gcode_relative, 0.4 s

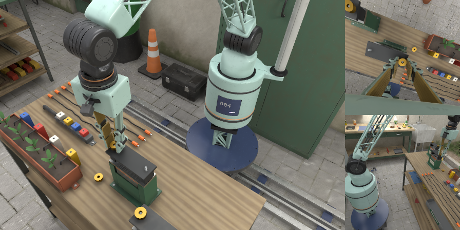R 793 -291 1054, 0 0 -100, -15 -99 0, 28. Base. Camera 1239 35 1695, -67 -21 -71, -30 95 0

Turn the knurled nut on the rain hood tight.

G91 G1 X0.1 Y0.0 Z-0.1 A0.2 B-0.4 C0.2 S43.0
